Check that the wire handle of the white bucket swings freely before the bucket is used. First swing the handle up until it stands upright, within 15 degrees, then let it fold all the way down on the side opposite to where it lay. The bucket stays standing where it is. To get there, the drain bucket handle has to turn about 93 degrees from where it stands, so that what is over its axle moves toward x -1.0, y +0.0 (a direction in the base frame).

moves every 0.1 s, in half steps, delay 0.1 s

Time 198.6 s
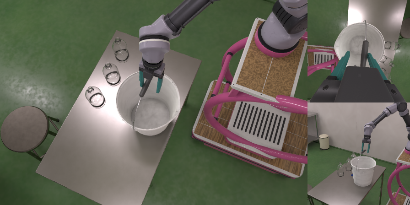C570 R488718346490598482407498537056e569603390

R546528481520502521500
R547536478522502525500e559496426
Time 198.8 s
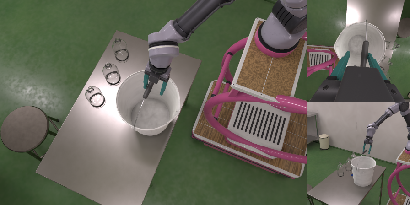C570 R492720344484598487408490537056e574601387

R548538480523504529500
R550538482523504529500e570510406
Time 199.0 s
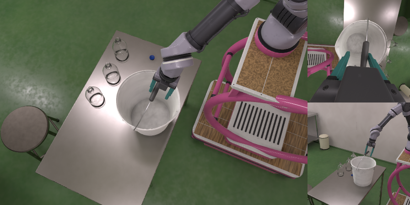C570 R497724342475597495409479537056e580600380

R550538482523504529500e573522399
R546544483525506531500e575538387
